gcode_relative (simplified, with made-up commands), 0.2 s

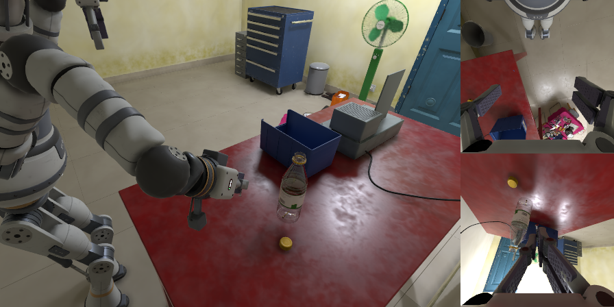R 496 -470 198, 67 37 -65, -59 79 -15, 3. L 282 0 394, 0 0 -100, 0 100 0, 120. Camera 325 -819 561, 32 74 -59, 92 -39 0

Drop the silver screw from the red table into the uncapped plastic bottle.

T1 G91 G1 X27.0 Y0.3 Z18.1 A4.8 B-6.3 C-3.3 S0.0
